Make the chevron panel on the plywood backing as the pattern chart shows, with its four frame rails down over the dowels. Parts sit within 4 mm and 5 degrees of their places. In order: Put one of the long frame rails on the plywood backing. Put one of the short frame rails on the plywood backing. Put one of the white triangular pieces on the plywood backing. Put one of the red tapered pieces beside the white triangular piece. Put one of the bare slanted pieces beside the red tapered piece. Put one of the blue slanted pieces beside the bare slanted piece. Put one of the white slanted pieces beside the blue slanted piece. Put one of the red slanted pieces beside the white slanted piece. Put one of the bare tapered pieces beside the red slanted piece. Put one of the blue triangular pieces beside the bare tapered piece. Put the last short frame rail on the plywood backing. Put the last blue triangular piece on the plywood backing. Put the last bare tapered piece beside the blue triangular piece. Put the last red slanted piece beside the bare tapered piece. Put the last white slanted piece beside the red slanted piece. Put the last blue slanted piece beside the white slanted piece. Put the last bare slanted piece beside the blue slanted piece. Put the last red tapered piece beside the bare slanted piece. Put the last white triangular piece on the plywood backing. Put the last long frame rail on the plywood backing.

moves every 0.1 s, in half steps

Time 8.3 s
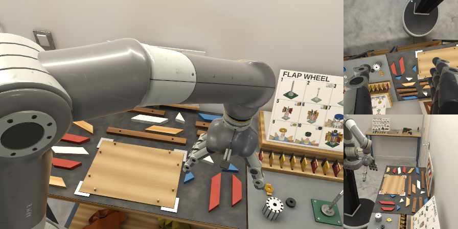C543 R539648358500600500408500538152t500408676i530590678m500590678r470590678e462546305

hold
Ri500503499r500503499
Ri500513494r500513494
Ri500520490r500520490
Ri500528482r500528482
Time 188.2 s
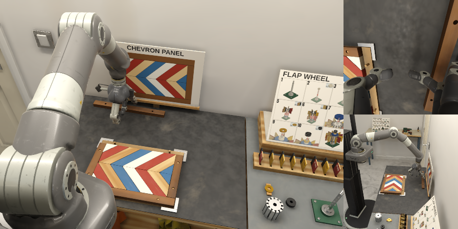C543 R449722481497599485520515597035t500470658i530623658m500528661r470624657e446587418

R500504500500500500500
hold
hold
R502512508t500501500m500498499
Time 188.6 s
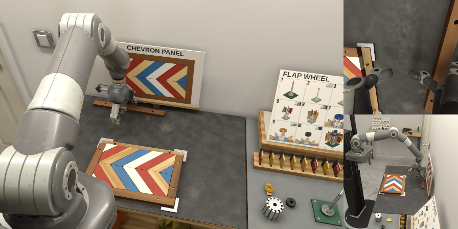C543 R449722481497599485520515597035t500470658i530623658m500528661r470624657e446588418

R503524514m500499500
R502524510
R500516500
R497506486
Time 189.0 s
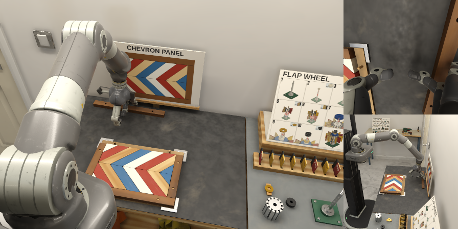C543 R449727482497599485520515597033t500471658i530624658m500527660r470625657e446593419

R496500474498500502500i500502498
R493492459492500502500
R490486445488500503500
R486490435490500502500i500499501
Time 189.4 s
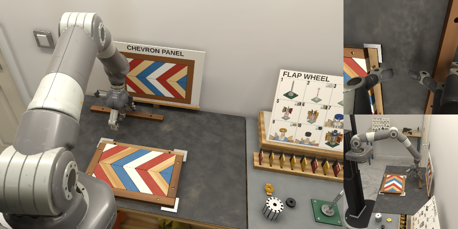C543 R448725472496598480519520596033t500471658i530624658m500527660r470625657e446587418

R486496434i500502498
R485500432i500501498
R486500434
R488500445i500498501
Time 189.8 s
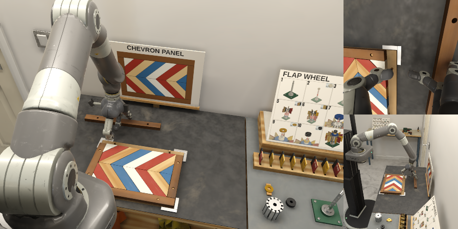C543 R444725458496598480519521596033t500471658i530622659m500527660r470625657e445577415

R492498461i500498502
R499490486500500500500i500498501
R505482513504500499500i500501499
R512480557516500497500i500506494
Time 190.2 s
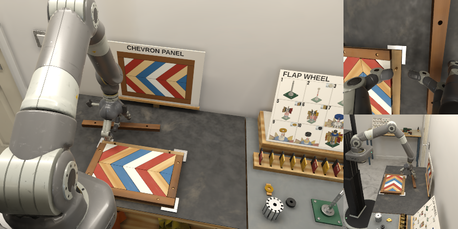C543 R445722458496599483520517597033t500471658i530619661m500527660r470624657e445573413

R517488588527500494500i500506495
R519502596531500493500
R517514586529500494500
R513524559520502496500
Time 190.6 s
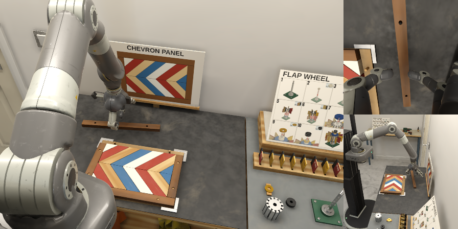C543 R448723478501600504520496598033t500471658i530625657m500527660r470624657e444575414

R508528529510500498500
R504524511
R501514504
hold
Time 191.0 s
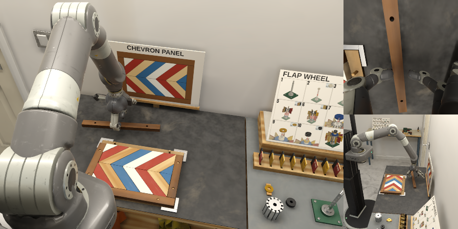C543 R449728480501600506520494598033t500471658i530625657m500527660r470624657e444580416

hold
hold
R501500496500494500500
R501500494500486500500
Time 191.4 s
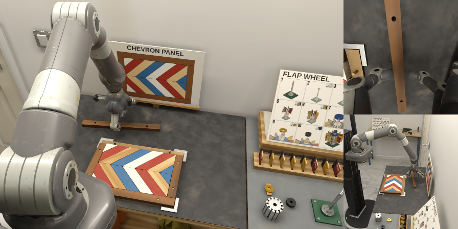C543 R449728479501600506517493598033t500471658i530625657m500527660r470624657e444580416

R503502495500482500500
R503506495500484500500
R499512496500490500500
R500516498
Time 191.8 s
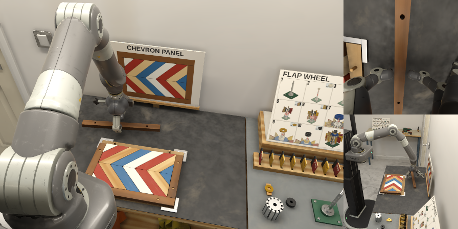C543 R449729479501600507507493600033t500471658i530625657m500527660r470624657e446580416

R500512500
R502508500
hold
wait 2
Rt500505500m500494500
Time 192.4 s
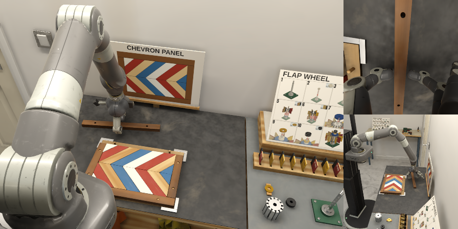C543 R449731479501600507507493600033t500471658i530625657m500527660r470624657e447582416

hold
hold
Rt500503500m500494500
Rt500498500m500494500
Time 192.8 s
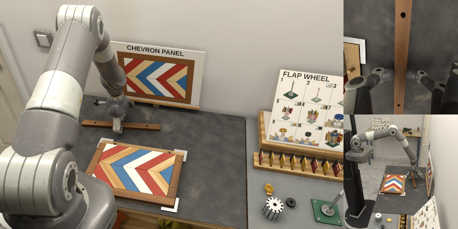C543 R449731479501600507507493600023t500475658i530625657m500521661r470624657e447582416

Rt500499499i500499501m500497498
Rt500501498i500496504m500496497r500494505
Rt500503498i500492506r500493506
Rt500505499i500492507m500496499r500493506
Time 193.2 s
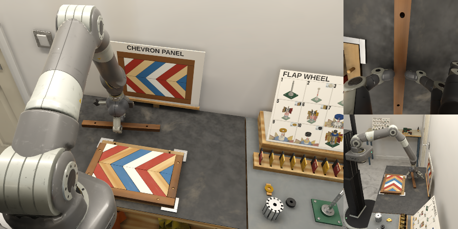C543 R449731479501600507507493600022t500474657i530621660m500519660r470620661e447582416

Rt500504499i500492506r500492506
Ri500492506r500492506
Rm500495498r500492506
Ri500493505r500492505
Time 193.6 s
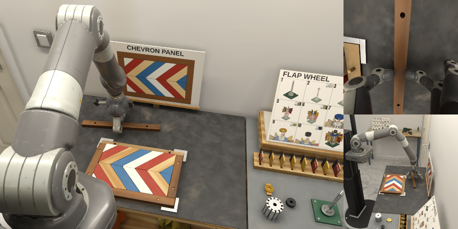C543 R449731479501600507507493600022t500474658i530612667m500520660r470612667e447582416

R500486500
R500462500
R513442483r500496502
R537438453498504500500r500495503
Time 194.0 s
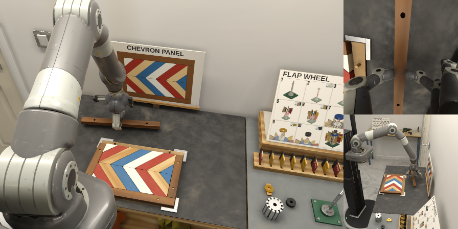C543 R450724477501600507507493600022t500475658i530607671m500519660r470605671e447575414

R560454428496508501500
R571478413496510501500
R575494410496510501500
R570502415496508501500
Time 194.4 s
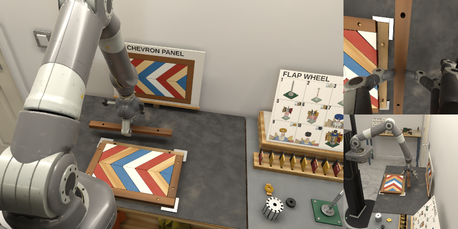C543 R465717459501600505514495599022t500475658i530607671m500519660r470601674e457562407

R558504428496508501500
R542508446
R527510465498502500500
R514512481
